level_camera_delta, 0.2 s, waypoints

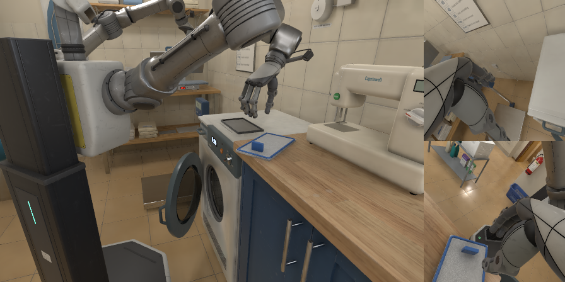R 151 167 702, 0 100 1, -81 0 -58, 49, tips 13 18 134, 25 84 135, 6 84 135, -11 84 131. L -106 -12 1333, 0 100 0, -45 0 -89, 104, tips 9 10 133, 25 -112 135, 6 -113 135, -11 -113 131. Camera 1211, 0 35 94, 100 0 0

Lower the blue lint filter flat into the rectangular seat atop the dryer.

R495540485500471499499t500500500i500500500m500500500r500500500 L500500499500500500500
